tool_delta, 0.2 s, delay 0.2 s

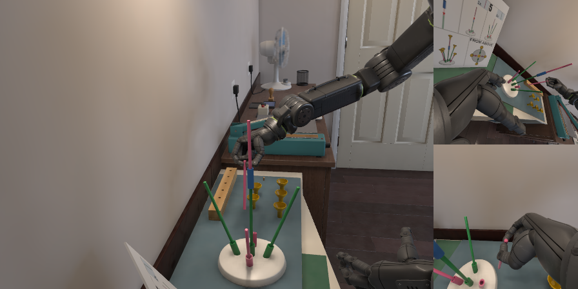R 48 370 805, -29 71 -64, -91 0 42, 0, tips 15 29 90, 16 44 92, 6 37 55, -9 35 49, -18 34 44. L 219 342 443, 8 15 99, 89 -45 0, 81, tips 13 10 103, 18 -89 104, 3 -90 105, -11 -90 102, -24 -88 86. Base. Camera 533, -2 36 93, 100 5 0

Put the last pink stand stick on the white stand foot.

R505464537509508488500t501504498i501495497m500500500r500500501l500500500 B500500500
